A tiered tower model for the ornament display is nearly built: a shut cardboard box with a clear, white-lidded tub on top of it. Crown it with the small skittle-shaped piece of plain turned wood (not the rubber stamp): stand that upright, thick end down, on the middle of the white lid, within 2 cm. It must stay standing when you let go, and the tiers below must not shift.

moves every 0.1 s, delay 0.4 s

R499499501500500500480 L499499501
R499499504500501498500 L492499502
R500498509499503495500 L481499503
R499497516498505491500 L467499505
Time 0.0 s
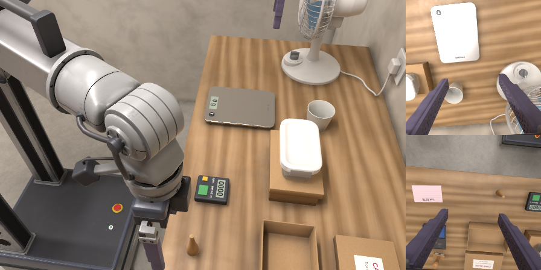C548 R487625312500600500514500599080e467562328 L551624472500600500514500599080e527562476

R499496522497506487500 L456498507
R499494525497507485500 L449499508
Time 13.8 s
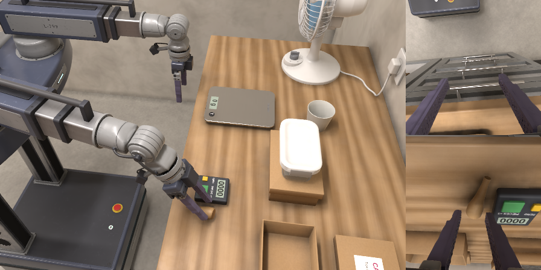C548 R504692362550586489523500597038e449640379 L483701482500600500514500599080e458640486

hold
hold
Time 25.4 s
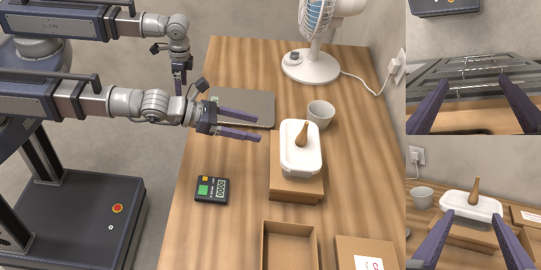C548 R534654396596527496499491400060e450636402 L483699482500600500514500599080e458636486

hold
hold
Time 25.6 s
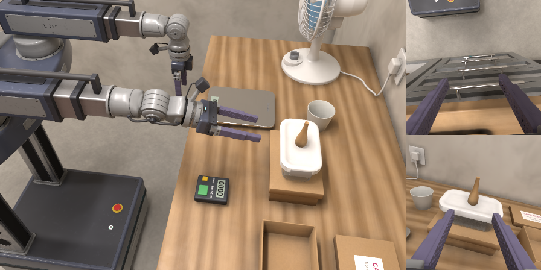C548 R535654396596527496499491400060e450636402 L483699482500600500514500599080e458636486

hold
hold
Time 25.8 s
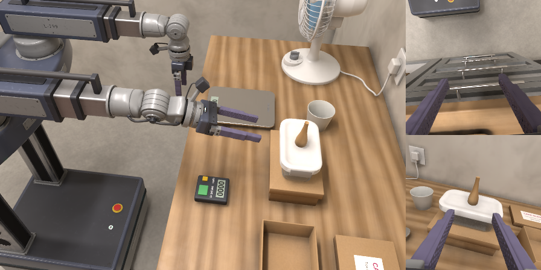C548 R535654396596527496499491400060e450636402 L483699482500600500514500599080e458636486

hold
hold
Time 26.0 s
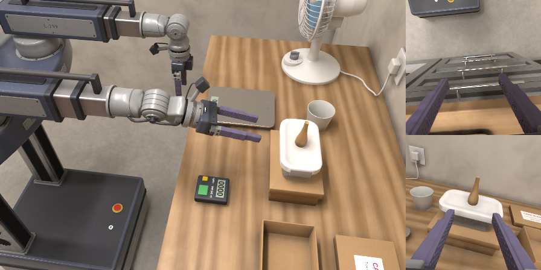C548 R535654396596527496499491400060e450636402 L483699482500600500514500599080e458636486

hold
hold
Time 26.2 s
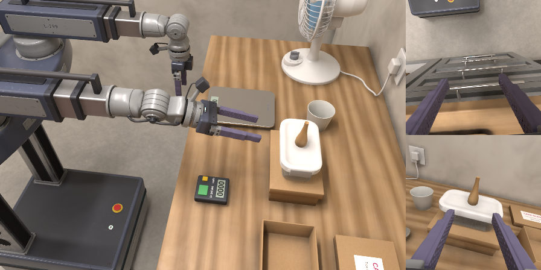C548 R535654396596527496499491400060e450636402 L483699482500600500514500599080e458636486

hold
hold
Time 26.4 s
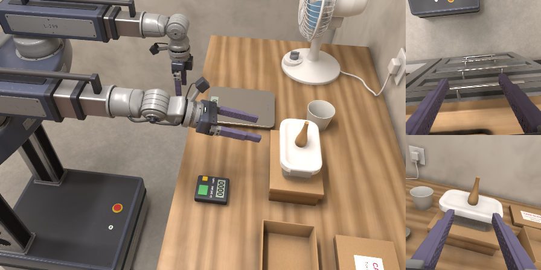C548 R535654396596527496499491400060e450636402 L483699482500600500514500599080e458636486

hold
hold
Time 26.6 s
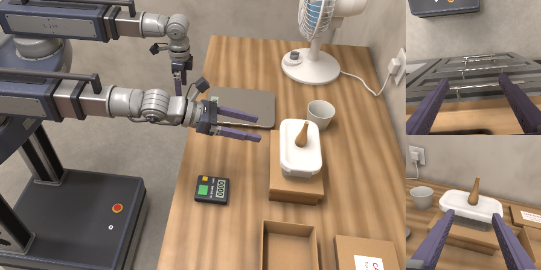C548 R535654396596527496499491400060e450636402 L483699482500600500514500599080e458636486

done
